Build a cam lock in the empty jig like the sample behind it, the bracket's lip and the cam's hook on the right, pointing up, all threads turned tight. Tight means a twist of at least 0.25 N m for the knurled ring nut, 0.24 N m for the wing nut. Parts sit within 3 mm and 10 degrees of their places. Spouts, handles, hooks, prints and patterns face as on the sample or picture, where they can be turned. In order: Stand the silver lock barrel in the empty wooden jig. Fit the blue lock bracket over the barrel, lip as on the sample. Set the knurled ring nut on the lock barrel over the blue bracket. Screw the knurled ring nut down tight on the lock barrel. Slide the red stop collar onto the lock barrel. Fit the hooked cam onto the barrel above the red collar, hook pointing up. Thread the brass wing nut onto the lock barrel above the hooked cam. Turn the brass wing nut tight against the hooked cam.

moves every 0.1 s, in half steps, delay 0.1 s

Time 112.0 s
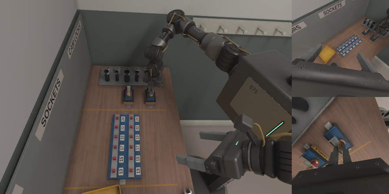C549 R523713448500600501587501451013e550617494 L534605304434562541568526569110e598579220

R500502500498630499500
R500502500499630502500e499498502
R500502500500630500500
R500502500500630500500
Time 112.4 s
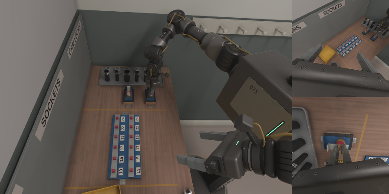C549 R523713448500600500523500403013e550617494 L534605304434562541568526569110e598579220

R500502500500604500500
R500502500500560500500
hold
hold
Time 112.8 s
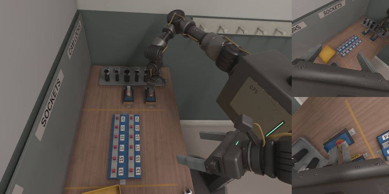C549 R523713448500600500466500406013e550617494 L534605304434562541568526569110e598579220

hold
R500502500500500500528
hold
hold
hold
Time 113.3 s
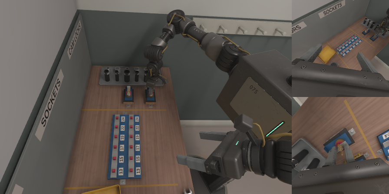C549 R523713448500600500465500406032e550617494 L534605304434562541568526569110e598579220

hold
hold
R500498500500474500500
R500498500500430500500
R500500500500392500500
